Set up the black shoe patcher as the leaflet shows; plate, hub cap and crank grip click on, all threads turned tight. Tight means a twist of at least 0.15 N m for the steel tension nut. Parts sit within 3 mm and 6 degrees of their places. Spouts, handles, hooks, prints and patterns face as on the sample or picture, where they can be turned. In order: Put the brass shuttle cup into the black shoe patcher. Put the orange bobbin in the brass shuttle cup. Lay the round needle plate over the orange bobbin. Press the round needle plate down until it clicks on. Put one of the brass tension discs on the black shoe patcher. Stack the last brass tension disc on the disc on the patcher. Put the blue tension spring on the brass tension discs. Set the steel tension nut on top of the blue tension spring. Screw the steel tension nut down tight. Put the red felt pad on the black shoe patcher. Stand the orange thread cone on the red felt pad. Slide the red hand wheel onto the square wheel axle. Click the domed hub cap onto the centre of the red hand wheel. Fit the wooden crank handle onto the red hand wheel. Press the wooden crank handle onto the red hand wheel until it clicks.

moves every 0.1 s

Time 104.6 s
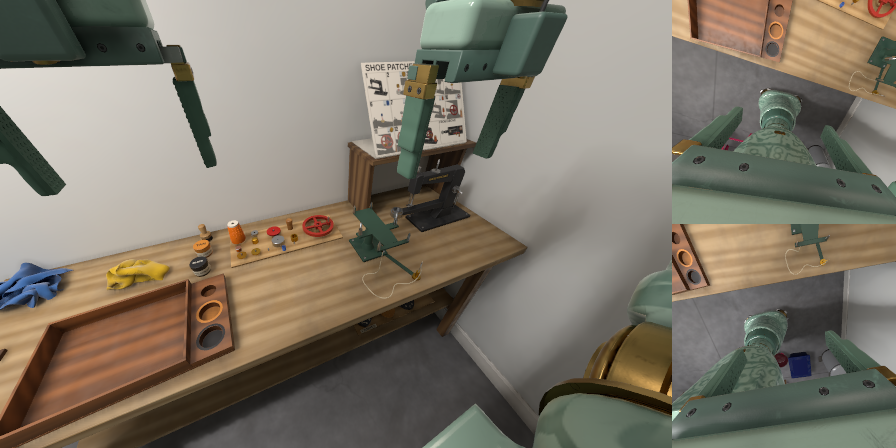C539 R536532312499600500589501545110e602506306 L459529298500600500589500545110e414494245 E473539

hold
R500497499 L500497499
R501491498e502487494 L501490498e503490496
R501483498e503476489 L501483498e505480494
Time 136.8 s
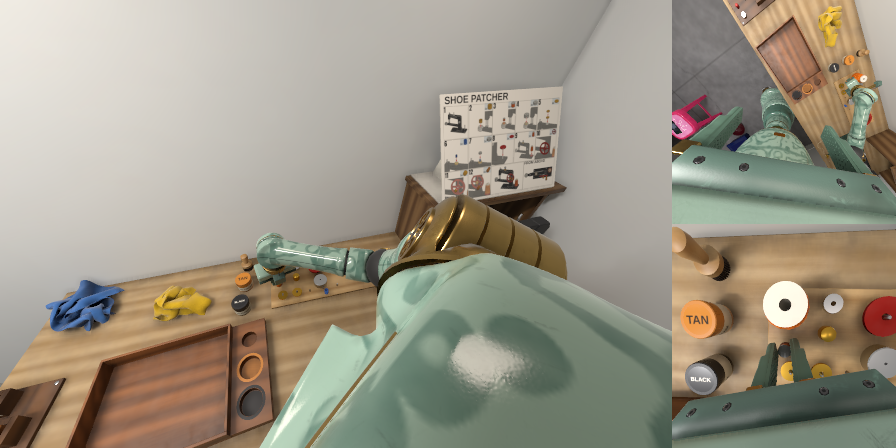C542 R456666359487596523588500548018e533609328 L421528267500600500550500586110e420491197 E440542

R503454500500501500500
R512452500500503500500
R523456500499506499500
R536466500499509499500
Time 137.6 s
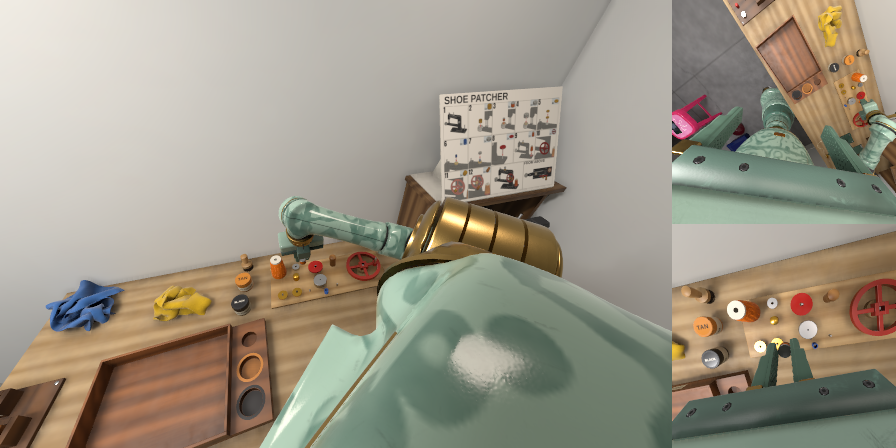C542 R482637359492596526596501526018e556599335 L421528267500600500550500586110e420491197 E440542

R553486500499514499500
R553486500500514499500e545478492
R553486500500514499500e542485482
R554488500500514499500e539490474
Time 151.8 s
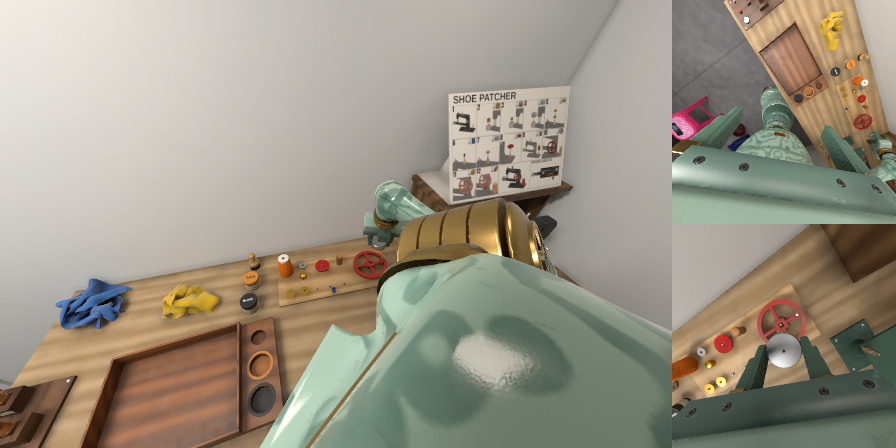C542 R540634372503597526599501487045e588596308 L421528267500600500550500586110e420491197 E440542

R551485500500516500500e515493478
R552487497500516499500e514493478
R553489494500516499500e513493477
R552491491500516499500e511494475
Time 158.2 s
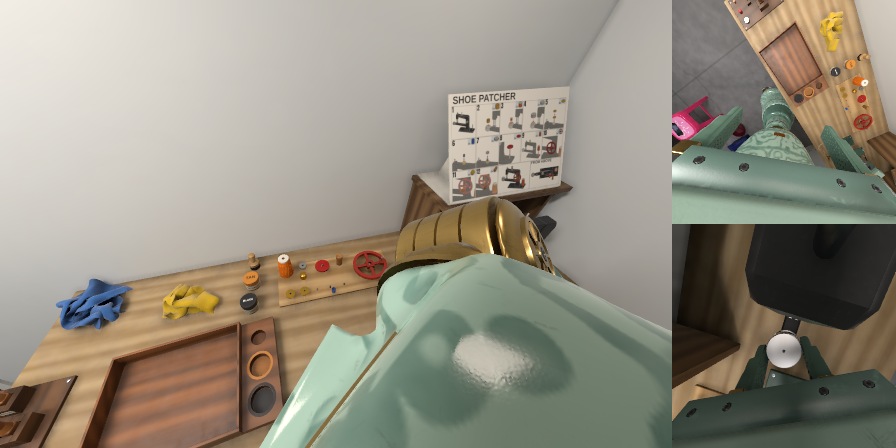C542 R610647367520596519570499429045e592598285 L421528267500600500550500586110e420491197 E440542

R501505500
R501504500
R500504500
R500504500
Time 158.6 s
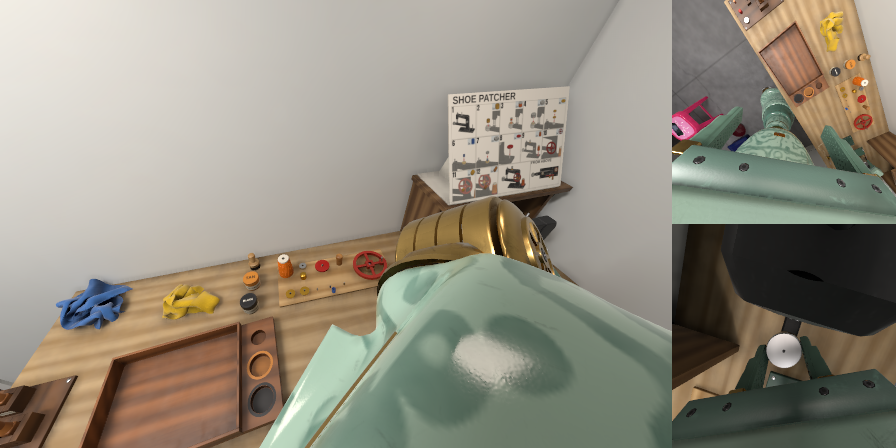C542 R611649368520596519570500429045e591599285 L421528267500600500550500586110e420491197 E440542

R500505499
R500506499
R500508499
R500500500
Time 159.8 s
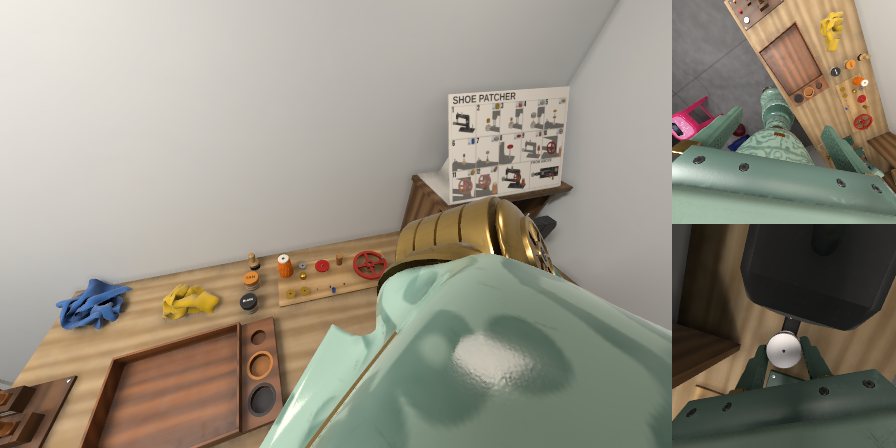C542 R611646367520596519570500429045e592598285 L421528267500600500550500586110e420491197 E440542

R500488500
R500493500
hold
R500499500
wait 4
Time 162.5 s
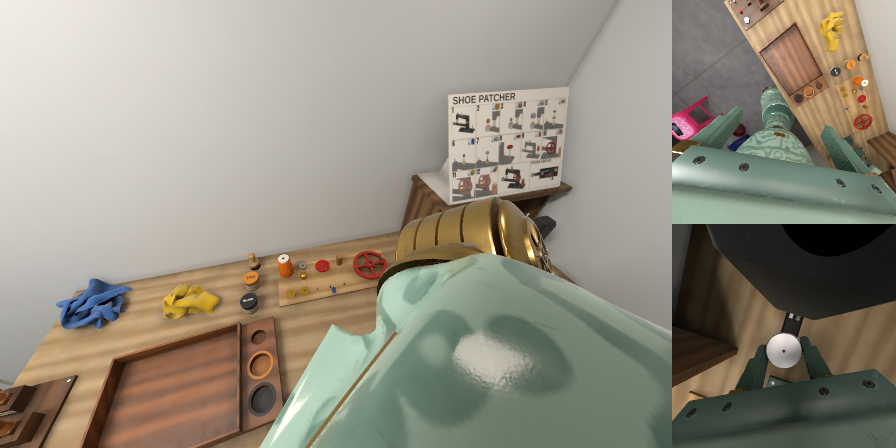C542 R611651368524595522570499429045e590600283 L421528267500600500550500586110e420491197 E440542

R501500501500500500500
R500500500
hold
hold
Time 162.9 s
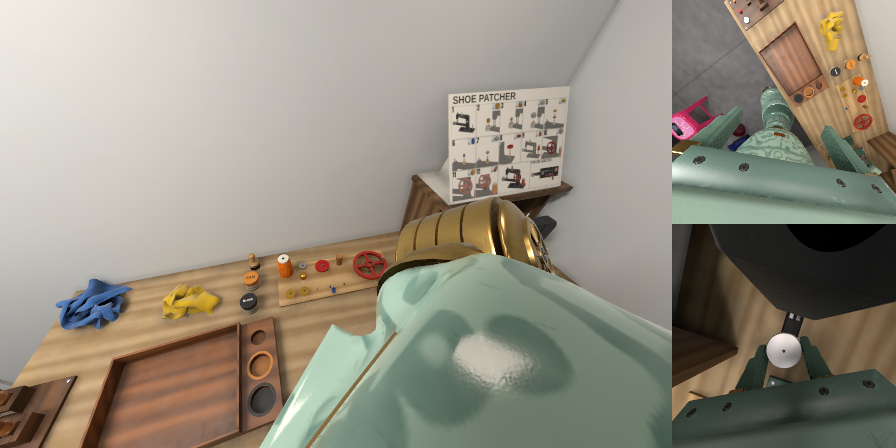C542 R610650368524595522571499429045e590600283 L421528267500600500550500586110e420491197 E440542

hold
hold
R501501500500500501512
hold
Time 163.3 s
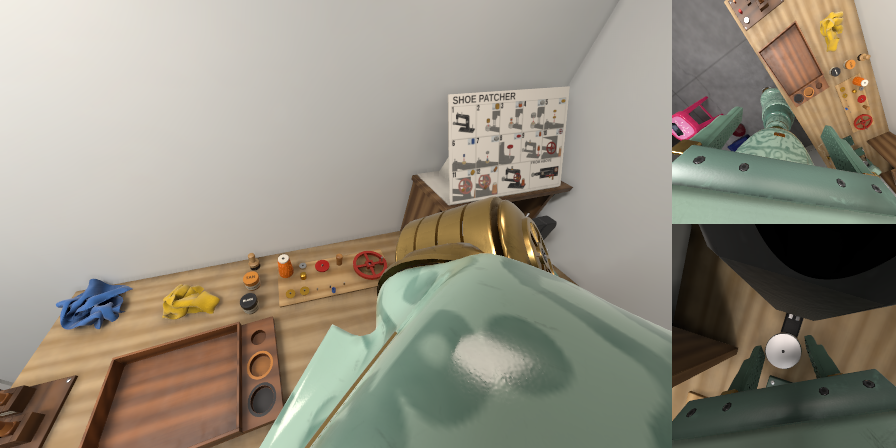C542 R611651368523595522571499429057e590600283 L421528267500600500550500586110e420491197 E440542

R500500500
hold
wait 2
R500493500499500500500
R500487500
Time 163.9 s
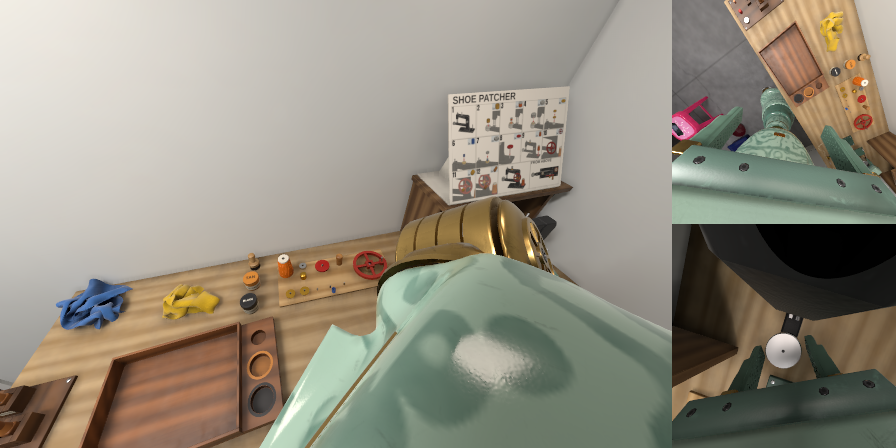C542 R610650368523595522571499429057e590600283 L421528267500600500550500586110e420491197 E440542

R502487501
R504490502
R503495502
hold
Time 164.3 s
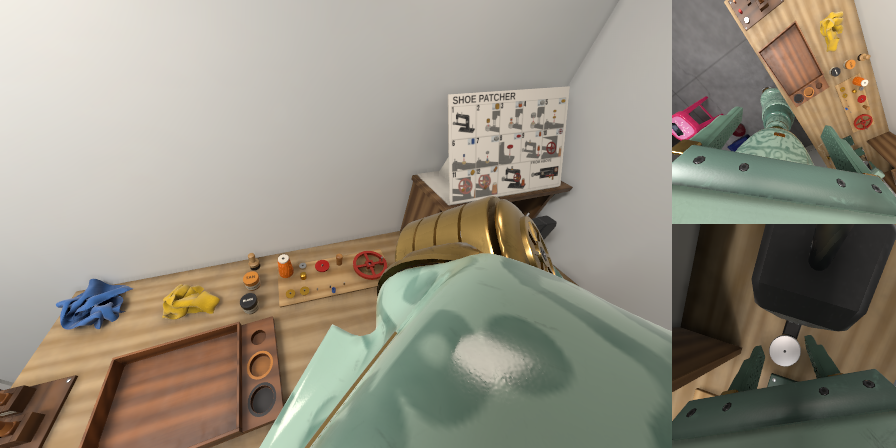C542 R612646368523595522571499429057e592598284 L421528267500600500550500586110e420491197 E440542

R500499500
hold
R500499500500500501460
R500500500500500501460
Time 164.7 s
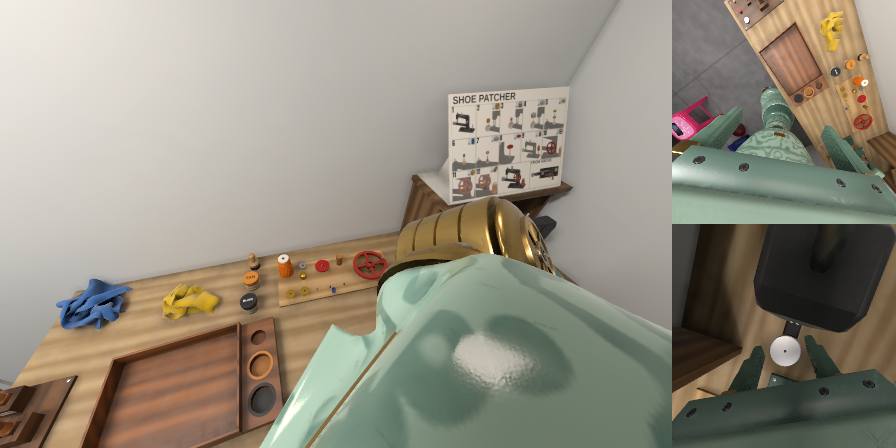C542 R612645369522595521571499429045e592598284 L421528267500600500550500586110e420491197 E440542

R500500500500500500460
R500500500500500500483
hold
hold
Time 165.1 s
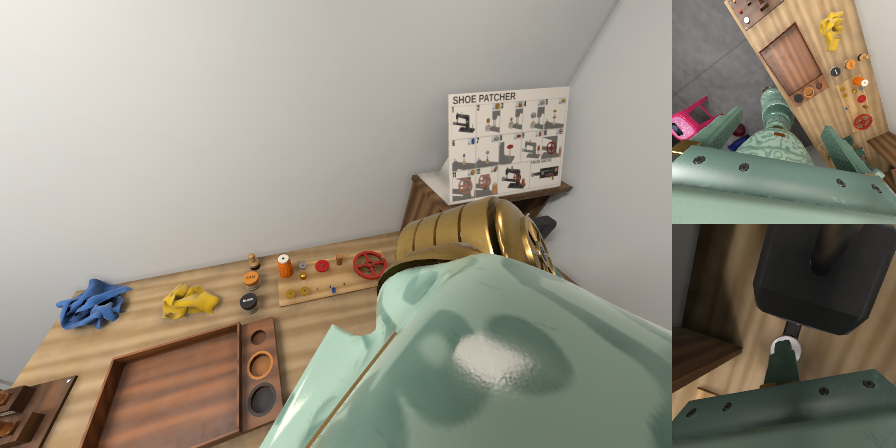C542 R612646369522595521571500429000e592598284 L421528267500600500550500586110e420491197 E440542

R500501499
R500503499
R500505500
R500505500
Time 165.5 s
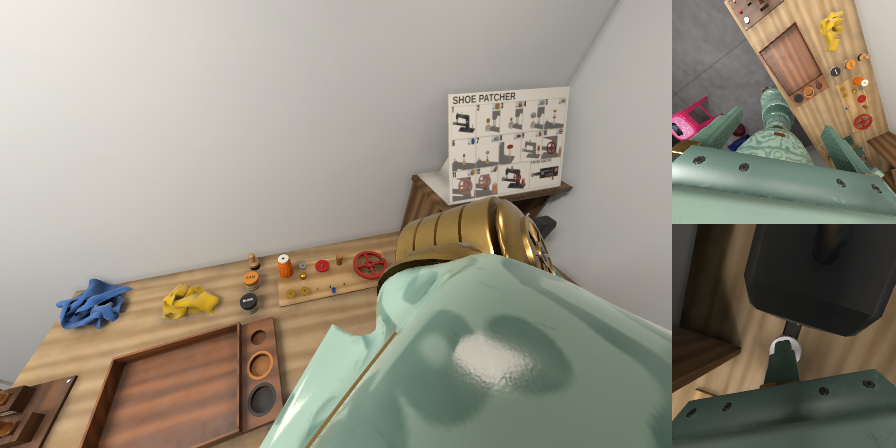C542 R612647369522595522571499429000e591599284 L421528267500600500550500586110e420491197 E440542

R500505500
R500508499
R500510499
R500512499
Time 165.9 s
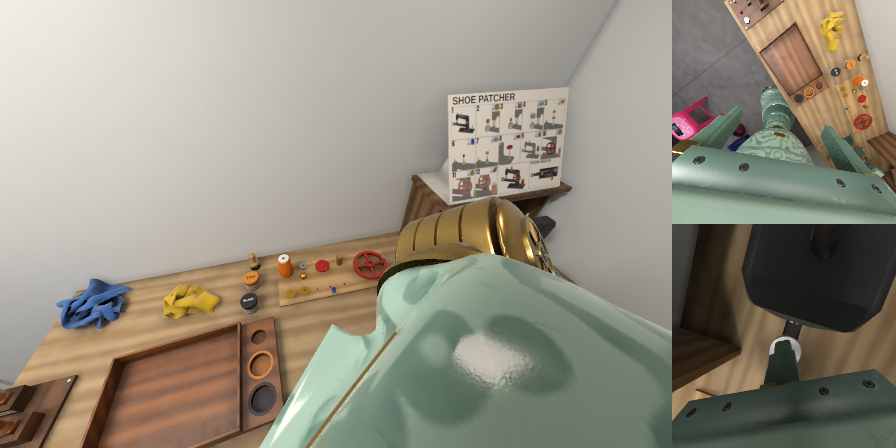C542 R612647369523595522571500429000e592599285 L421529267500600500550500586110e421491197 E440542

R500515499
R500516500
R501502502500500500500
R501502501499500501500
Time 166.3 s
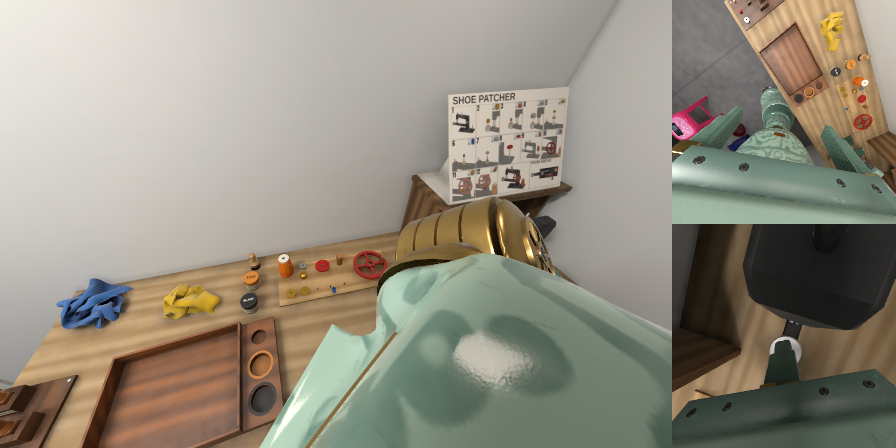C542 R612647369523595522571499429000e591599284 L421528267500600500550500586110e420491197 E440542

hold
R500502499
hold
hold
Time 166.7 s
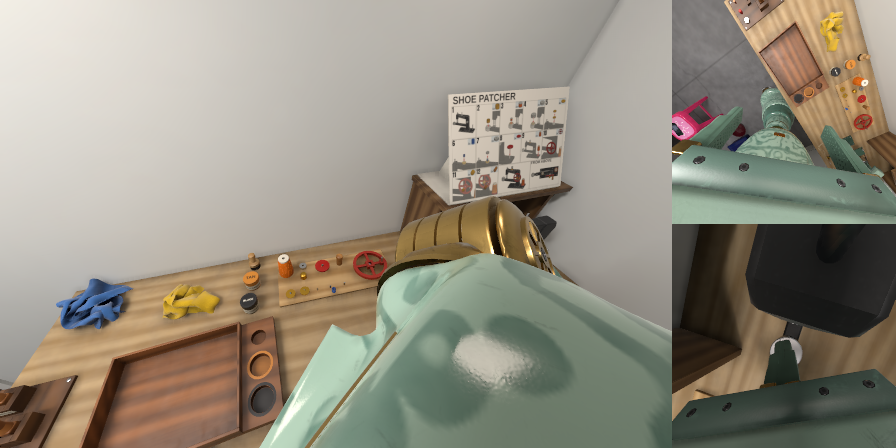C542 R612647369523595522571500429000e591599285 L421528267500600500550500586110e420491197 E440542

R500500499500500500540
R499490498499500500540
R498476497499500500536
R493463493
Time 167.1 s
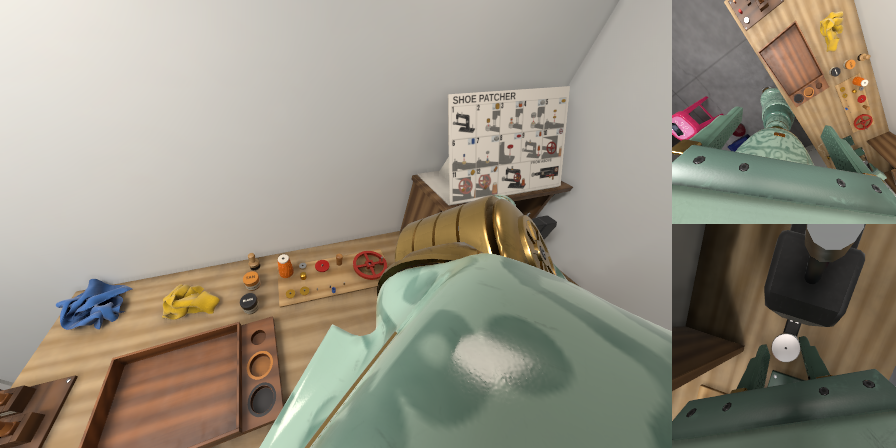C543 R611640368523595521571499429042e593597284 L421528267500600500550500586110e420491197 E440542

R486456487
R478456486500498500500
R471462488500495501500
R460475494499491501500e508488501
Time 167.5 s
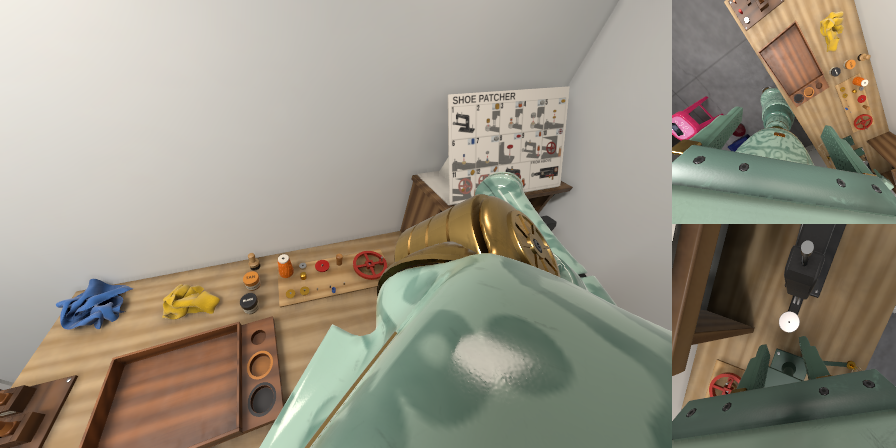C542 R600623363522595523574500433042e599590280 L421528267500600500550500586110e420491197 E440542

R451487500498486500500e504494509
R447496505499483500500e501498515
R446500506499482501500e499500519
R445502507499482501500e498501523
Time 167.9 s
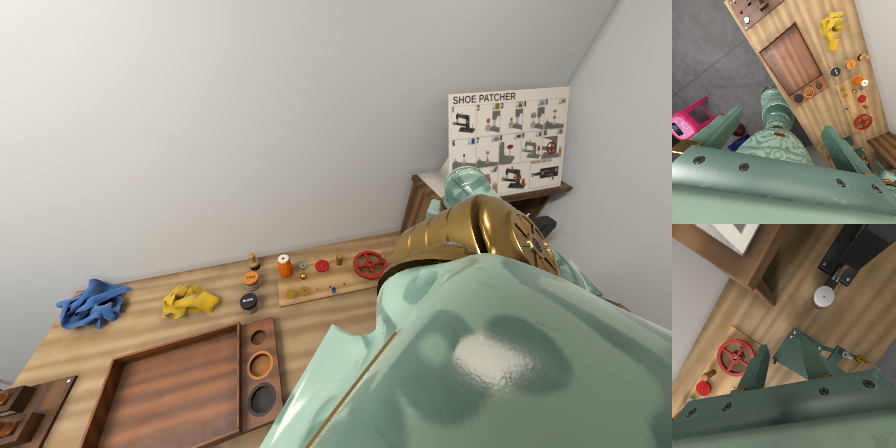C542 R577621364516595526589498454042e599588286 L421528267500600500550500586110e420491197 E440542

R445502507499482501500e496501527
R445502506499482501500e495501529
R445503506499482501500e493501531
R445504504499482501500e490502532
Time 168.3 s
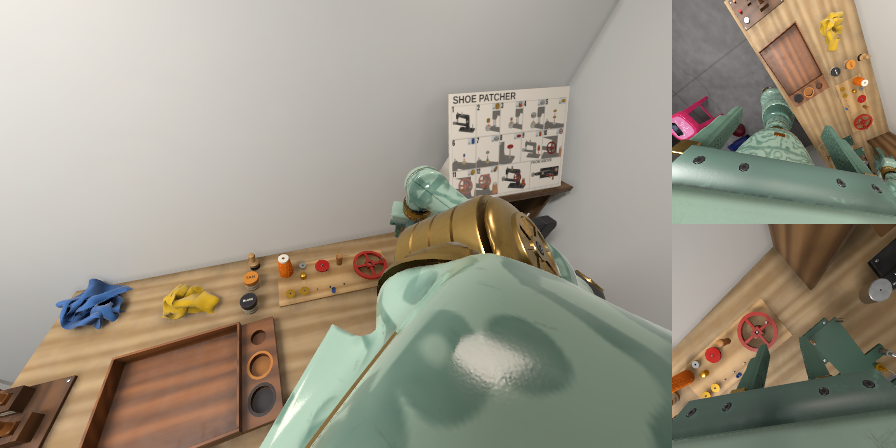C542 R553622367508596528598498479042e597589299 L421528267500600500550500586110e420491197 E440542

R446505502499482501500e488502532
R446507500499481501500e485503531
R446508498499481501500e483503530
R447509496499482501500e481504529
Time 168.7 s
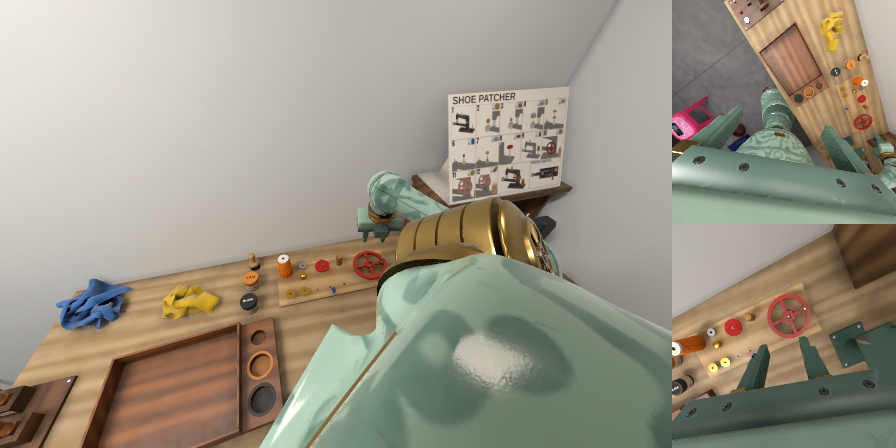C542 R529626367500596528600498507042e591589313 L421529267500600500550500586110e420491197 E440542

R447511494500482501500
R447513492500481501500
R448515491499481501500
R449516489499482501500e471509521
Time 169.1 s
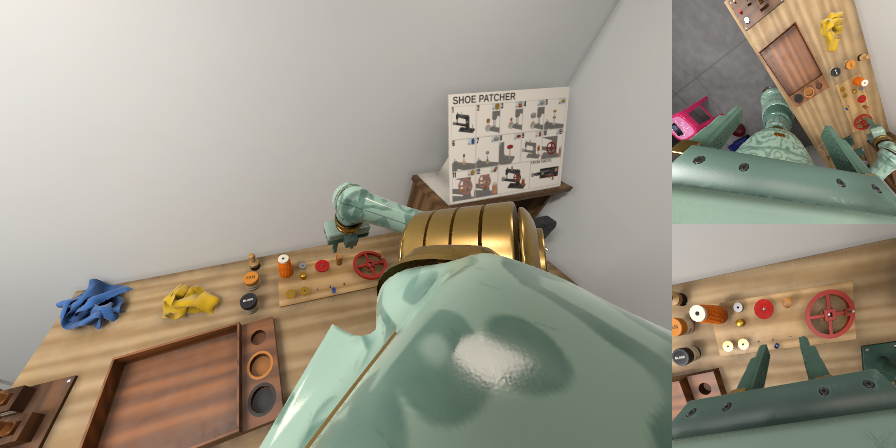C542 R507632364493596526594498534042e580591326 L421528267500600500550500586110e420491197 E440542

R449516487499482502500e469513516
R449517485499481502500e466516512
R450518485499481501500e463519507
R450518485499482501500e461521502
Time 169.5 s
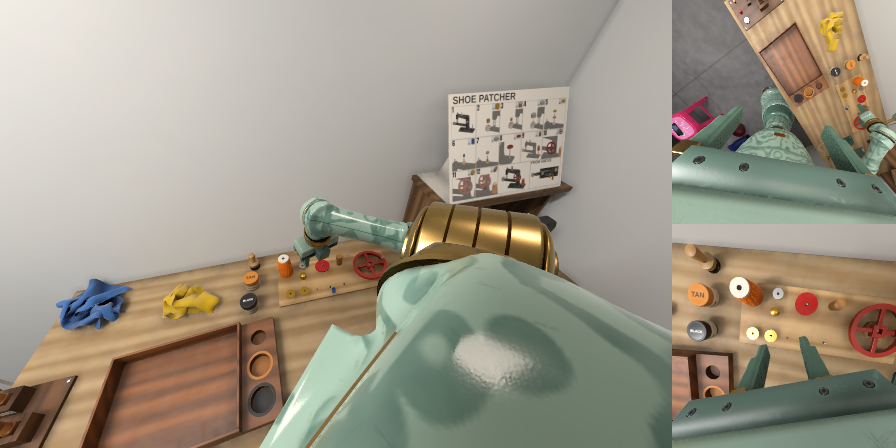C542 R485640358486597521581499558042e565597332 L421528267500600500550500586110e420491197 E440542

R451519485499482502500e461521498
R455525486500484502500
R462533489500486501500
R474540492500490501500
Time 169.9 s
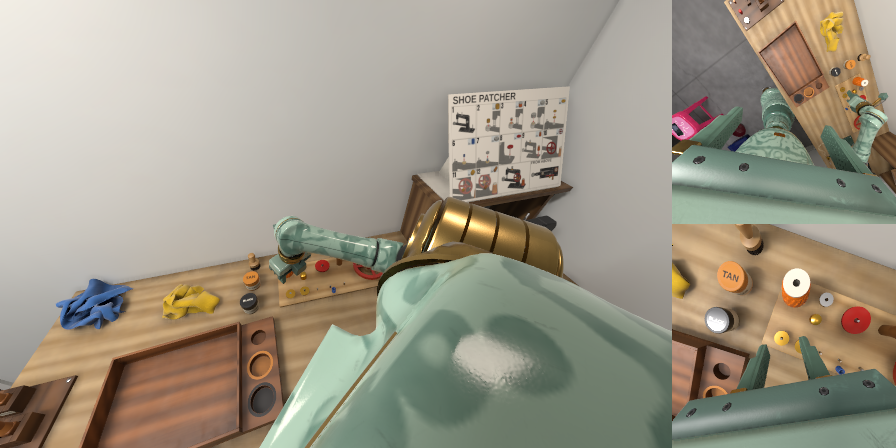C542 R468653353481597517566500575042e550606329 L421528267500600500550500586110e420491197 E440542

R485543495500495501500
R494535497500498501500
R498524498
R500512499
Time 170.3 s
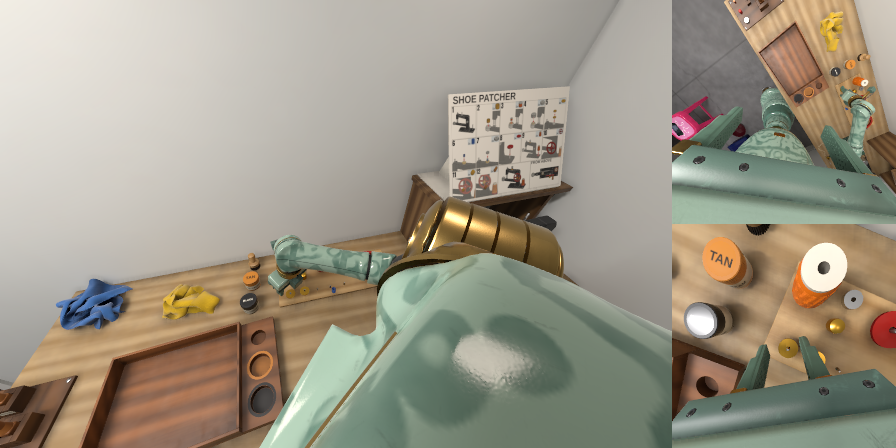C542 R465667351480597516564501577042e546610325 L421528267500600500550500586110e420491197 E440542

hold
hold
R500500500
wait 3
R503506500
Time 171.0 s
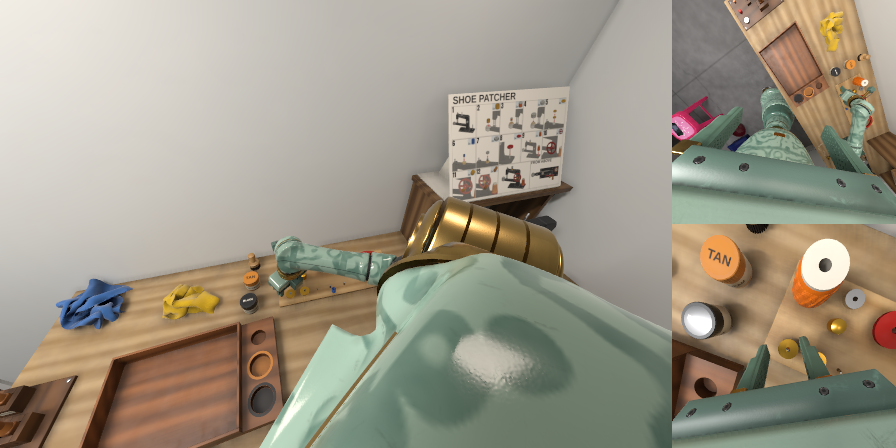C542 R465667351480597516564501577042e546610325 L421528267500600500550500586110e420491197 E440542

R504512500
R503513499501499500500
R502511500
R501506500500500500500
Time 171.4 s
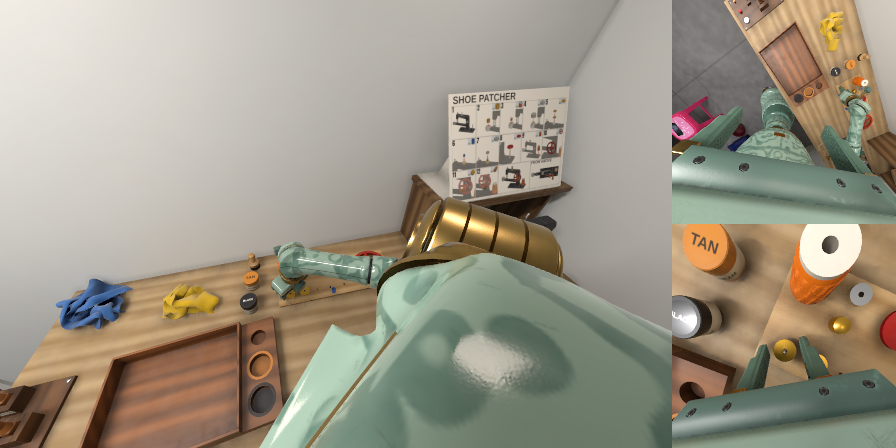C542 R466672351480597516563500578042e547611323 L421528267500600500550500586110e420491197 E440542

R500502500
hold
hold
R500499500500500500482
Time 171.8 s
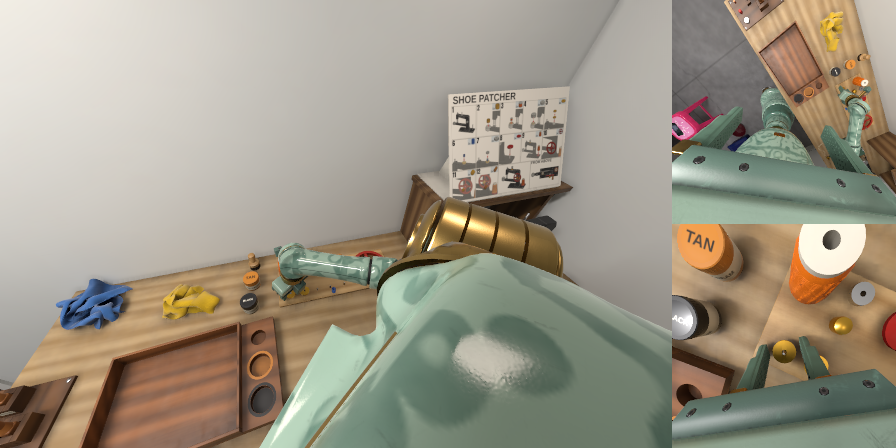C542 R466673352480597516563500578042e546611323 L421528267500600500550500586110e420491197 E440542

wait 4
R500499500500500500490
hold
hold
R501487500
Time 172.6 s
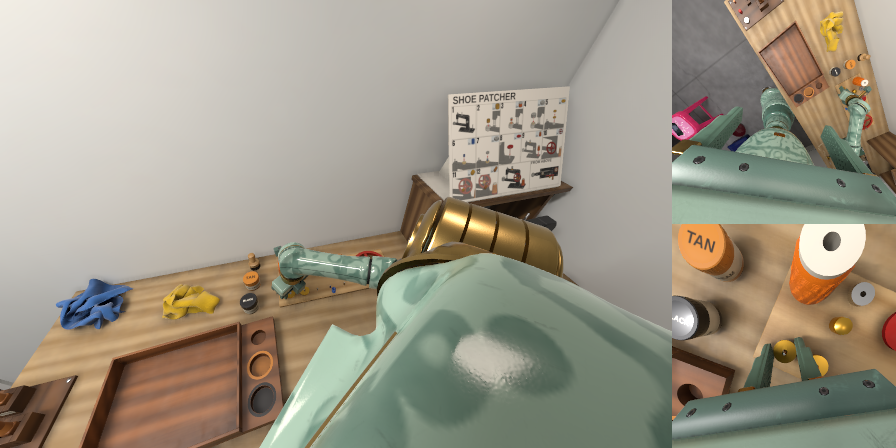C542 R466672352480597516563500578031e546611323 L421528267500600500550500586110e420491197 E440542

R501473500
R502461500
R504453500500501500500
R516454501500504500500
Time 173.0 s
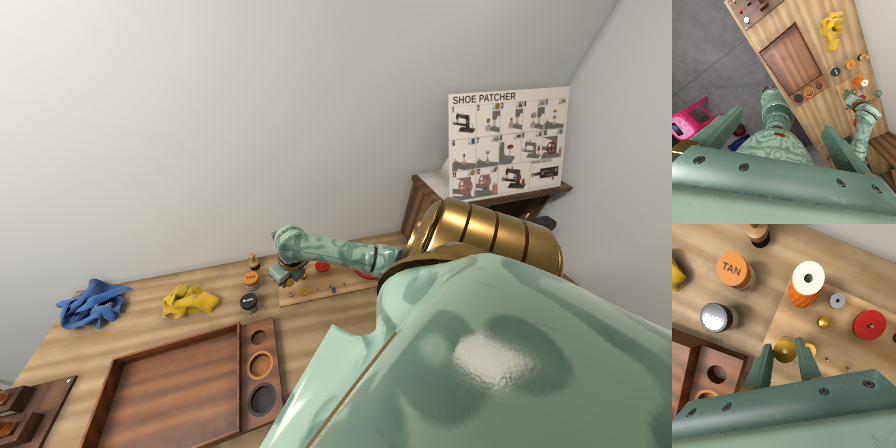C542 R468654352480596517564500577031e549607328 L421528267500600500550500586110e420491197 E440542

R530460503499507500500e526484510
R542470504499510500500e536482505
R550480505500513499500
R553485505500514499500
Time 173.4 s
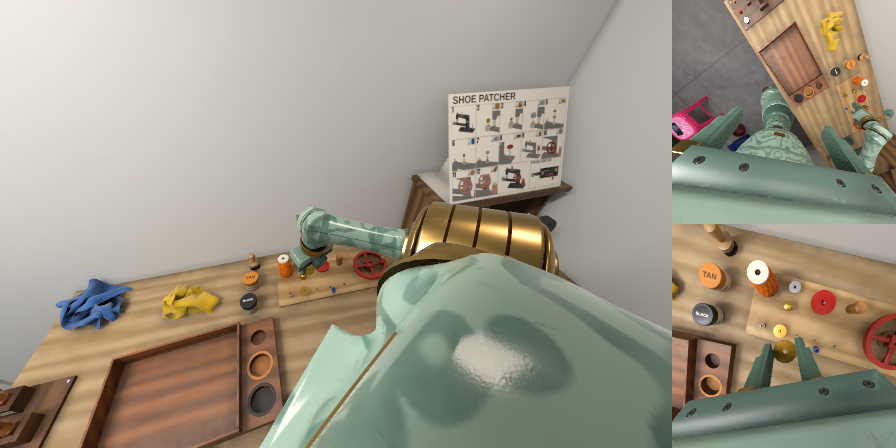C542 R487642354482596520576500565031e564599330 L421528267500600500550500586110e420491197 E440542

R553486505499513499500e545477490
R554486506499513499500e542481482
R554486506500514499500e539484475
R554485505500514499500e535488469
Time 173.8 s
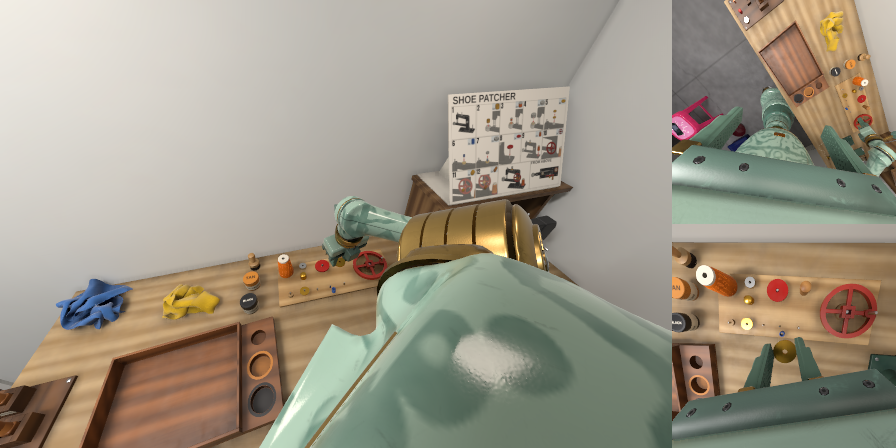C542 R509636356486597522587501549031e583591322 L421529267500600500550500586110e420491197 E440542

R554485505500514499500
R554486505500514499500
R554486505500514499500
R555486505500514499500
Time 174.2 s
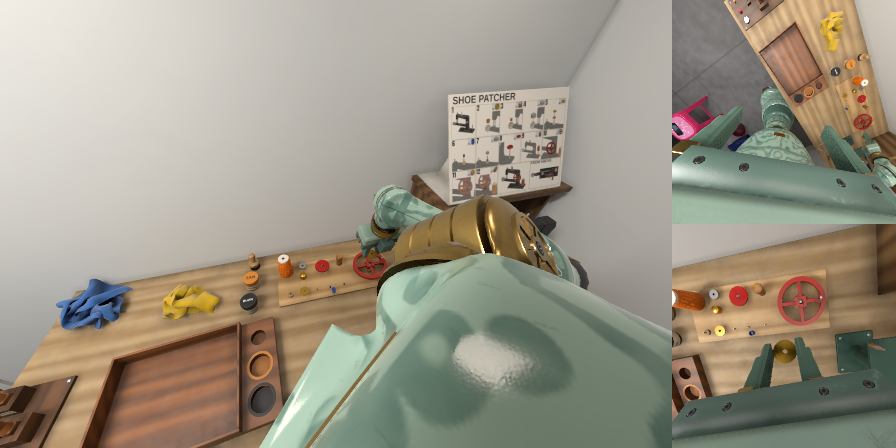C542 R532629358491597524595501530031e596587306 L420529267500600500550500586110e420491197 E440542

R555485505501514499500e512499462
R554485505500513499500e505507464
R554486504500513499500e501507469
R554486504500514499500e500505474
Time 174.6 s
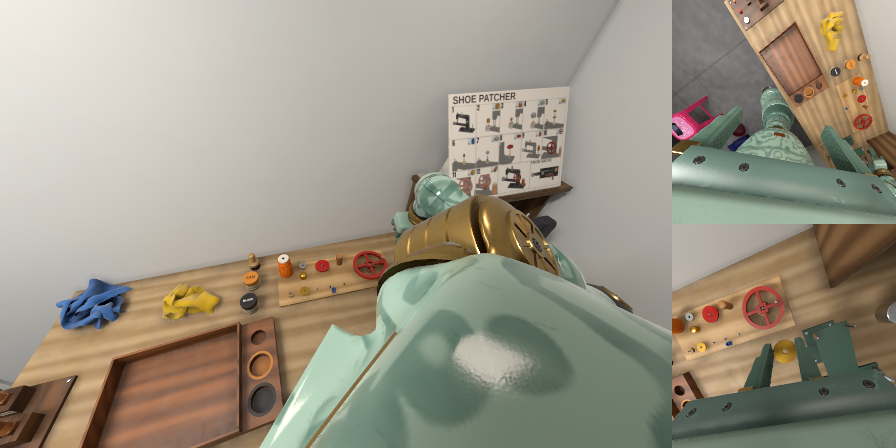C542 R556622360496597526599501511031e599587291 L421528267500600500550500586110e420491197 E440542

R554486504500514499500e503498479
R554485504500514499500e502498485
R555485504500514499500e500501489
R554486504500514500500e502497492
